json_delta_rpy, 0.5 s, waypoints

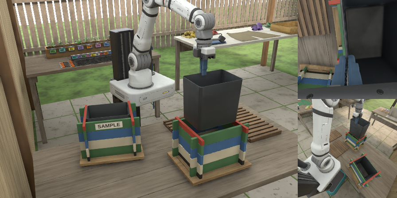R 595 13 449, 4 -1 -100, 98 -19 4, 3. Base. Camera 1488 -856 880, -77 49 -41, 55 83 -3

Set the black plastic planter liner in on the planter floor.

{"arm": {"position": {"x": 0.8, "y": 0.7, "z": -151.7}, "rotation": {"roll": -0.1, "pitch": -0.3, "yaw": 0.0}, "grip": 0.00}, "base": {"forward": -0.2, "left": 0.0, "turn_left": 0.0}}
